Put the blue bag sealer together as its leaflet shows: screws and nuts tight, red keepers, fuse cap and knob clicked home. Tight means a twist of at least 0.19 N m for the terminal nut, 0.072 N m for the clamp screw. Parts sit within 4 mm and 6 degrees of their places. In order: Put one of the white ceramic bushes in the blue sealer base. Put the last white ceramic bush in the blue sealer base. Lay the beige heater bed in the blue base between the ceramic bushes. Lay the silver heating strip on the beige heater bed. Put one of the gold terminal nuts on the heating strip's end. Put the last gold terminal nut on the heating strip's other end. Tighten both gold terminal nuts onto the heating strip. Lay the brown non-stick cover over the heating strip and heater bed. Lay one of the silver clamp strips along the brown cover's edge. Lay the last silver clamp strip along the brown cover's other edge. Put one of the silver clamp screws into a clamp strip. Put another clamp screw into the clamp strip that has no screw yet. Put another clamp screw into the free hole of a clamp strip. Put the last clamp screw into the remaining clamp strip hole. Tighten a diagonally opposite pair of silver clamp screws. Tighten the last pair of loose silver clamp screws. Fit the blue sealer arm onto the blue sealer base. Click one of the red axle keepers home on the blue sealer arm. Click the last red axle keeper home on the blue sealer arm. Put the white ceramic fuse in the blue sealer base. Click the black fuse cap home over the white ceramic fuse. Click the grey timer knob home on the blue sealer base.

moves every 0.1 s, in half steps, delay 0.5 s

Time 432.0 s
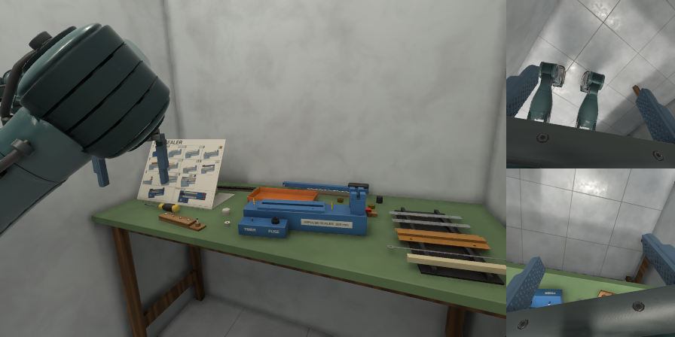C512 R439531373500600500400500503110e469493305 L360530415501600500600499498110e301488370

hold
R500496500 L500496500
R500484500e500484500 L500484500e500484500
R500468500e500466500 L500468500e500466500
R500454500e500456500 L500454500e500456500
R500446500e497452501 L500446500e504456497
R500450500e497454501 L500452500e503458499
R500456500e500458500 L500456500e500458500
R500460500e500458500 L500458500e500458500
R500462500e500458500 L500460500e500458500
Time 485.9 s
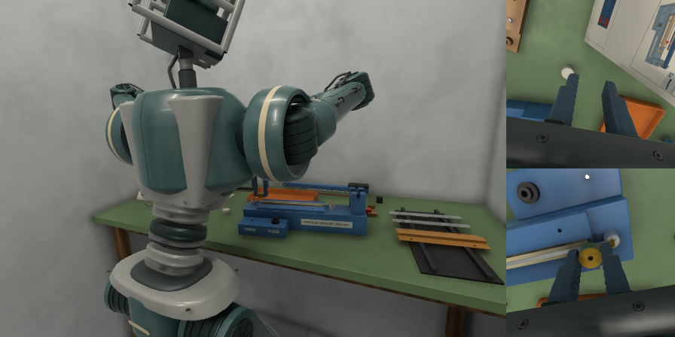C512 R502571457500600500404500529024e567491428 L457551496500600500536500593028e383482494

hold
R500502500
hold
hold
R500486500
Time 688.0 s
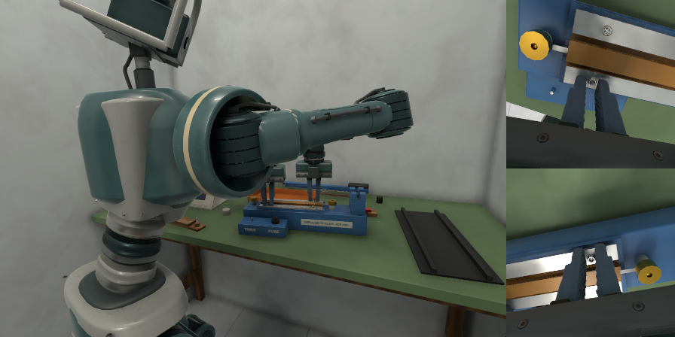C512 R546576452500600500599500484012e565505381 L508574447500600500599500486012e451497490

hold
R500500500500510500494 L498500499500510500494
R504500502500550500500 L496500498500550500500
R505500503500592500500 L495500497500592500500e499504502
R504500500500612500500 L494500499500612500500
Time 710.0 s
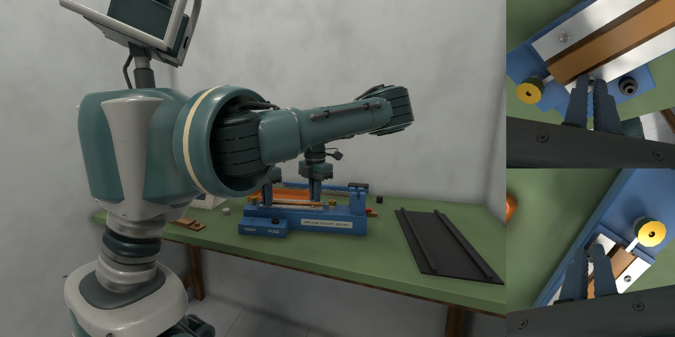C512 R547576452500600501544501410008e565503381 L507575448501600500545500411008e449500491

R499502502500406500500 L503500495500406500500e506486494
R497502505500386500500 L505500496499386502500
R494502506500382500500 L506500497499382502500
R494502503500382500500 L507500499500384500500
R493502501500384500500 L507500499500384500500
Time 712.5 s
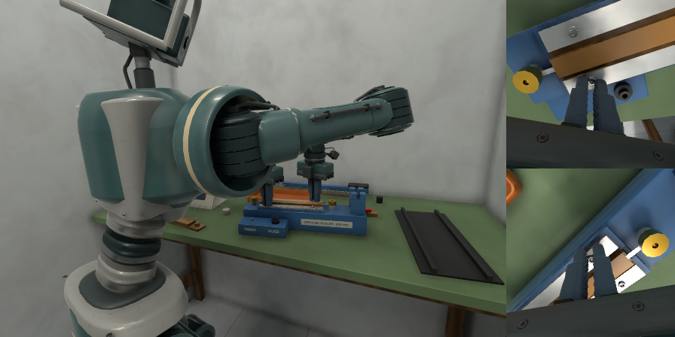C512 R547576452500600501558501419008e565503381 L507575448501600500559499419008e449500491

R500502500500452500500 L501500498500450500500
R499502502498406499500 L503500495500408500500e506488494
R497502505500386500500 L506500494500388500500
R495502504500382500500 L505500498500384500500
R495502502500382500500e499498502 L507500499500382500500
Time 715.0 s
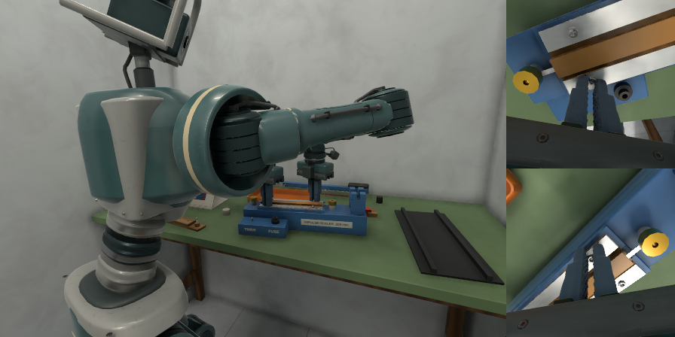C512 R546576452500600500557501418008e565504381 L507575448501600500558500419008e449500491

R500502500498450499504 L501500498500450500504e506490494
R498502504498402499500e497496505 L503500495500402500500
R498502504500382500500 L505500496500382500500
R495502504500382500500 L506500497500382500500
R494502503500384500500 L505500498500384500500
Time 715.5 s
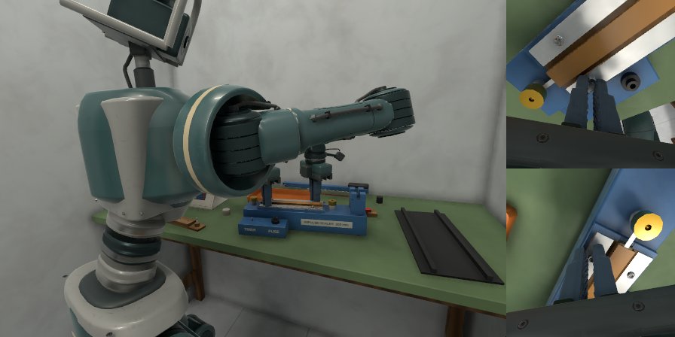C512 R547576452500600501539501408008e565504380 L507575448500600500540499409008e449501492

R493502501500382500500 L507500499500384500500e506490494
R492502498500382500500 L506500501500382500500
R494502499500390500500 L506500501500390500500
R498502499500432500500 L504500502500432500500e502490496
R500502500500476500500 L502500501500476500500
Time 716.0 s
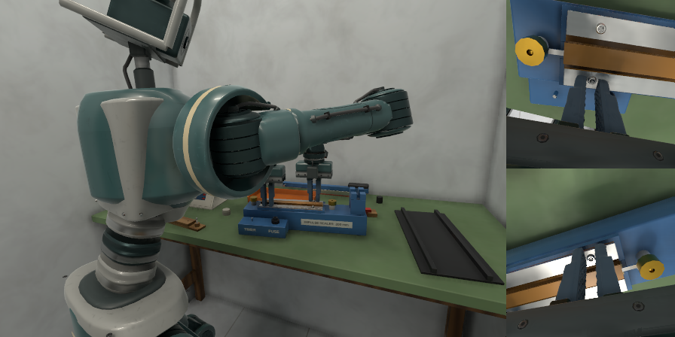C512 R546576452500600500596500473012e565504381 L508575447501600500597499475012e450499490

hold
hold
R503502499500548500488 L498500499500548500488
R506502501500598500500e499494502 L494500499500596500500
R506502501499618502500 L494500499500616500500
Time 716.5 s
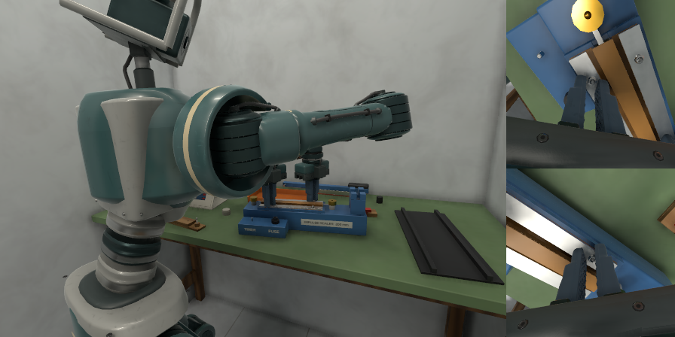C512 R544576452500600500584500555012e565506381 L509575447501600500583500556012e451496489

R505502498500618500500 L493500501500618500500
R505502498500618500500 L495500502499618502500
R506502497500618500500e500488496 L494500503499616502500
R505502496500618500500 L495500504500616500500e496504503
R506502494500610500500 L495500504500610500500
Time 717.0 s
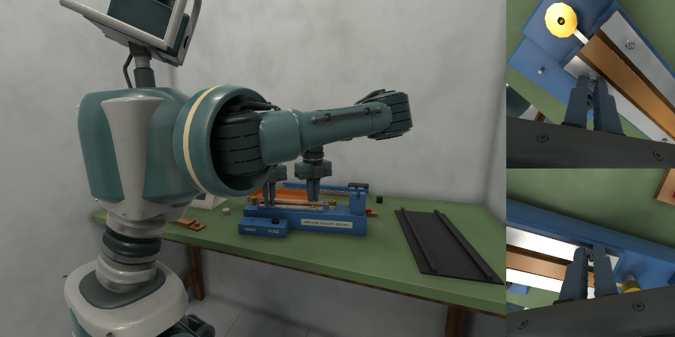C512 R545576452500600500599500513008e565505381 L509575447501600500599499514008e451497489

R505502496500570500500 L498500504500568500500
R502502496500528500500 L499500502500526500500
hold
hold
R500502500500452500510 L501500498500452500510
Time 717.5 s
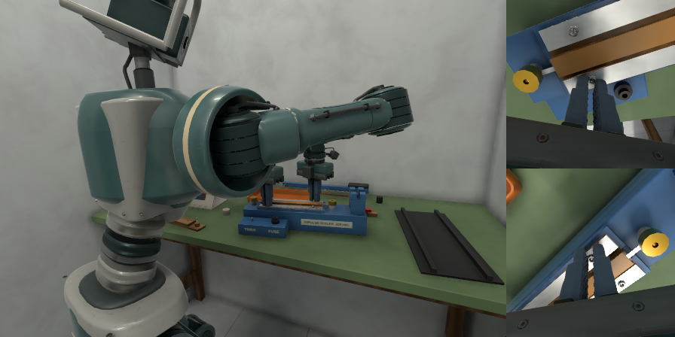C512 R546576452500600500558500419008e565503381 L507575447500600500559500419008e449500491

R499502502500404500504 L503500495500404500504
R498502504500386500500 L505502496502386501500e509488491
R497502505500384500500 L506502497500386500500
R495502504500384500500 L507500499500384500500
R494502503500386500500 L507500499500384500500
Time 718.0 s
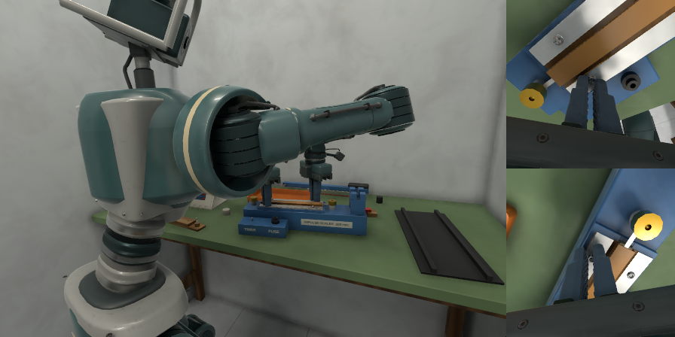C512 R547576452500600501543501410008e565503381 L507575448500600499544499410008e449500491

R493502501500386500500e499500502 L507500499500386500500e506488494
R494502499502392501500 L506500501500394500500
R495502497500432500500 L504500502500434500500
R498502499500474500500 L502500501500476500500
hold
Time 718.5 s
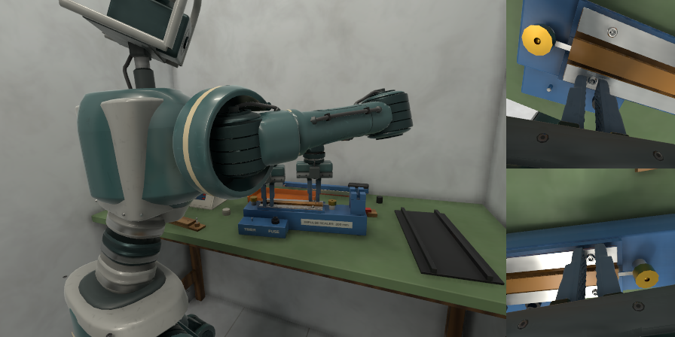C512 R546576452500600500600500492012e565505381 L508575447500600500600500494012e450498490

L500500500
R500502500500510500488 L498500499500508500488
R504502502500550500500 L496500498500548500500
R505502503500592500500 L494500499500590500500
R504502500500612500500e500494500 L494500499498610499500e495508504
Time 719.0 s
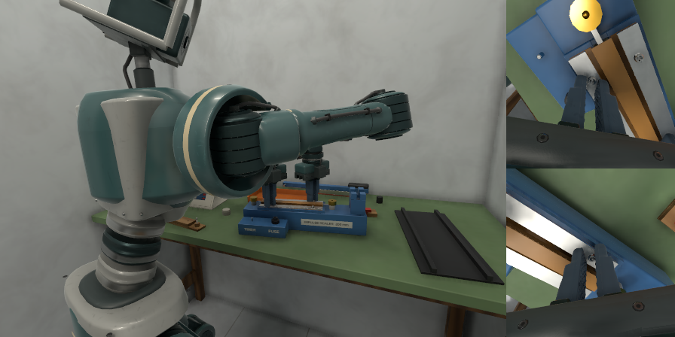C512 R544576452500600500585500553012e565505381 L509575447500600500585500553012e451497489

R506502501500616500500 L493500501500614500500
R505502498500616500500 L493500501500616500500
R506502497500618500500 L495500502499616502500
R505502496500618500500 L495500504499614502500
R505502496500610500500e500490496 L497500505500606500500e495504504
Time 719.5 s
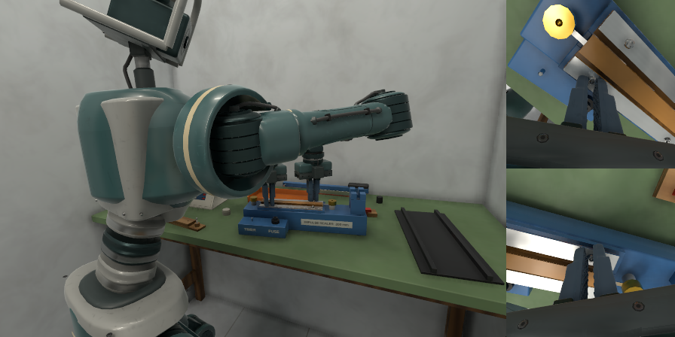C512 R545576452500600500599500511008e565505381 L509575447501600500599499512008e451498490

R505502496500570500500 L498502504500568500500
L499502502500526500500
R501502498
hold
R501502498500500500510 L500502500502500501510
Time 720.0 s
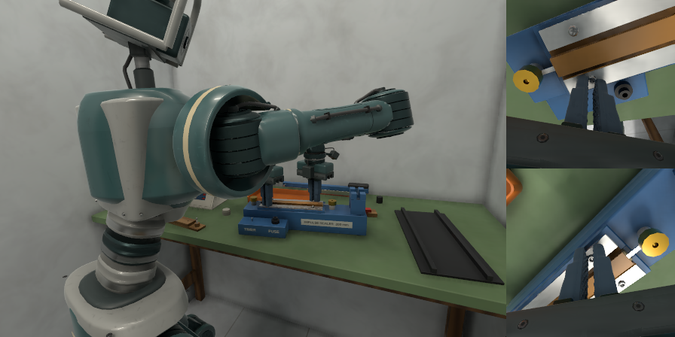C512 R546576452500600501558500419008e565504381 L507575447500600499559499419008e449500491

R501502498500500500504 L500502500502500501504
L500502500500500500500
hold
L500498500
R502494501 L500492500
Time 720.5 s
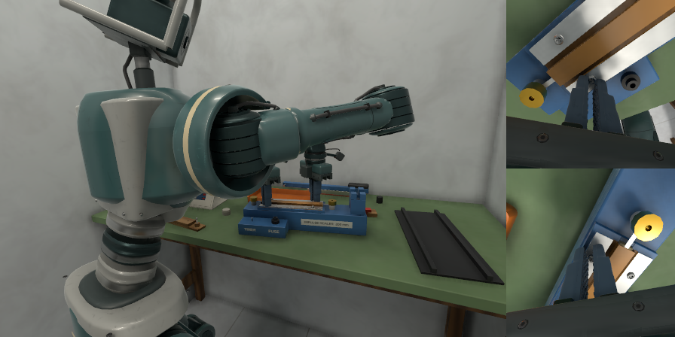C512 R547576452500600501540501408008e565503381 L507575448500600499541499409007e449500492

R501486503 L497482501
R501470503 L483460506
R499462502 L464438512
R499474502 L447420517
L439416519
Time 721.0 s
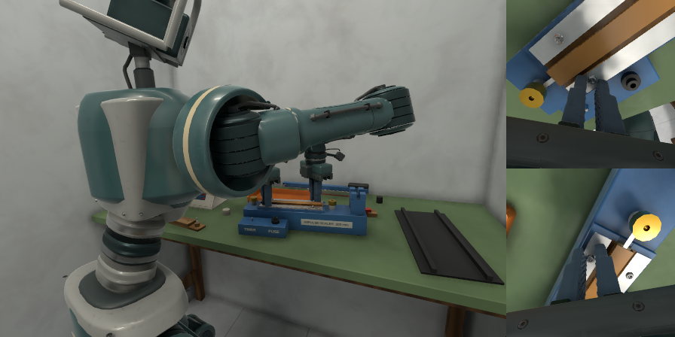C512 R547576451500600501540501408012e565503380 L507575448500600500541500409011e449500491

R500500500 L446432518
L458454514
L477476508
hold
L500500500
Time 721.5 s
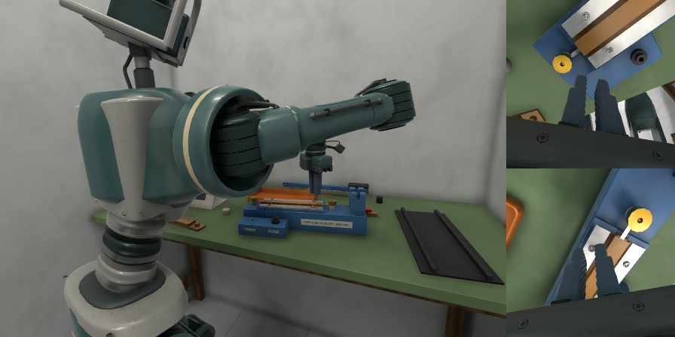C512 R547570452500600501540501408012e565500380 L500562450501600500541499409011e441493495

hold
hold
B500500501
B505498511
B514496527
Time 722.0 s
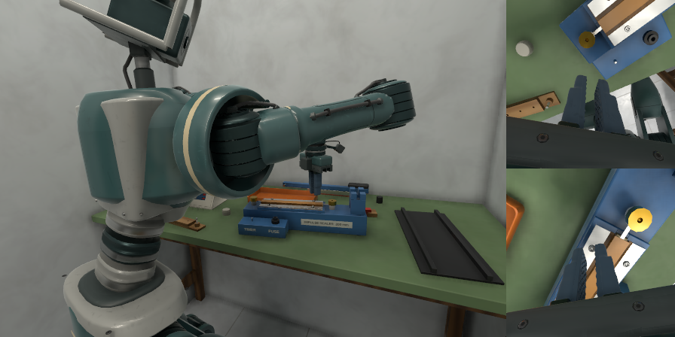C512 R547570452500600501540501408012e565500380 L491551453501600500541499409011e430488498

B524494544
B530492556
B532491560
B530492555
B524494544
B514496527
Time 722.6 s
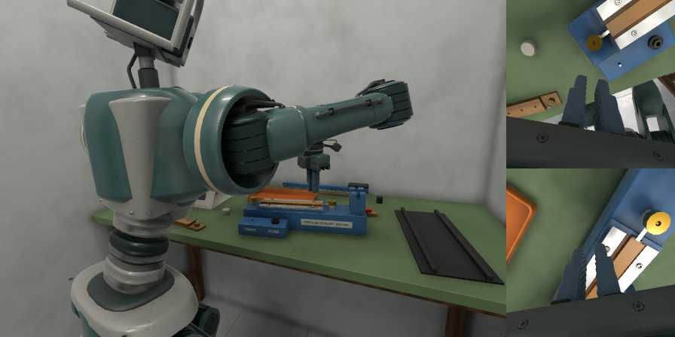C512 R546570459500600501545501411012e567500386 L490551457500600500546500411011e429488498

hold
hold
hold
hold
hold
